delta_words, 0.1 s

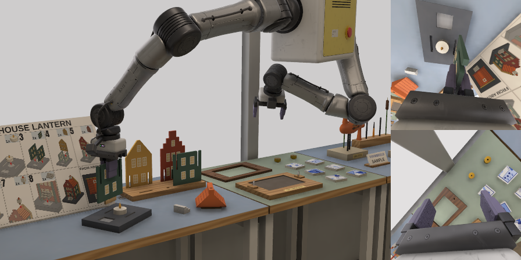R 281 368 2197, -7 88 47, 100 8 -1, 94. L -254 449 1630, 0 100 0, -87 0 50, 5. Base. Camera 582, 0 19 98, 100 0 0

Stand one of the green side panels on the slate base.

R right 0 L down 8 near 12 ccw 2 close 5 B500500500
